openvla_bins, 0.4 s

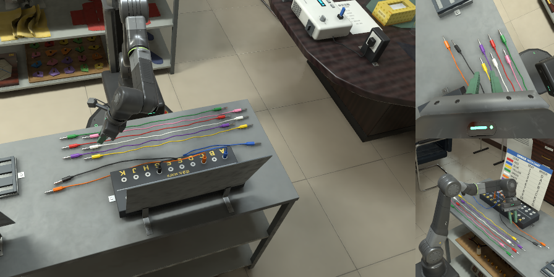R -369 -6 1343, -54 51 67, 0 -80 60, 23. Base. Camera 1232, 12 -60 -79

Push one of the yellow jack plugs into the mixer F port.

108 143 144 129 70 120 53 128 128 128
